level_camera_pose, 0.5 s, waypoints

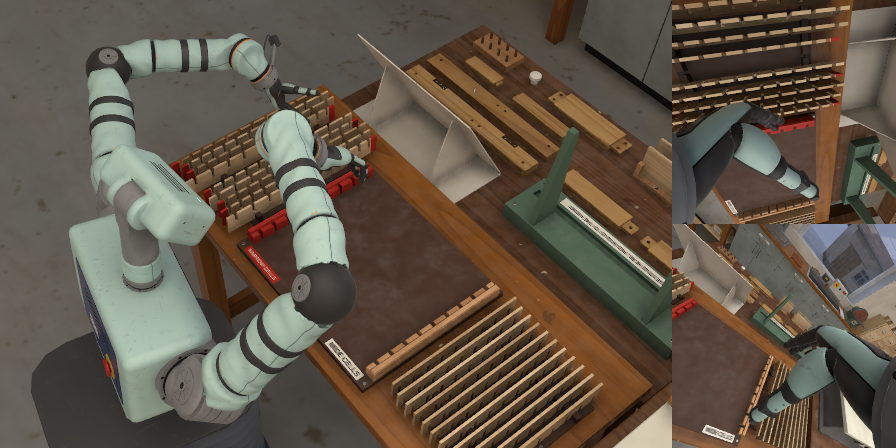R -7 1168 1016, 0 100 0, 89 0 46, 81, tips 13 -10 103, 18 89 104, 3 90 105. L -63 1382 1431, 94 25 -22, 25 -97 -3, 81, tips 13 10 103, 18 -89 104, 3 -90 105. Base. Camera 1585, 0 78 62, 100 0 0
R498792504500600500589500546081t500500500i500500500m500500500 L484845608594525478525403497081t500500500i500500500m500500500 B500500500

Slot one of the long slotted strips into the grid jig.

L461863621546586476560450437081
